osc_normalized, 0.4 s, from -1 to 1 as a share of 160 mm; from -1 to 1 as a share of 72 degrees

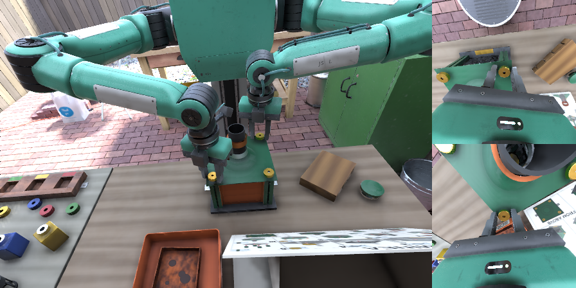R 548 -67 969, 0 0 -100, 42 91 0, 33. L 402 77 969, 0 0 -100, 29 96 0, 32. Base. Camera 912 -6 1392, -75 -8 -65, 0 99 -12

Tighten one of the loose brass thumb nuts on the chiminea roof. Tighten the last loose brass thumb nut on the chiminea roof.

[0.004, 0.000, 0.000, -0.002, -0.004, 0.655, 0.41, -0.001, 0.000, 0.000, 0.004, -0.001, 0.652, 0.41, 0.000, 0.000, 0.000]
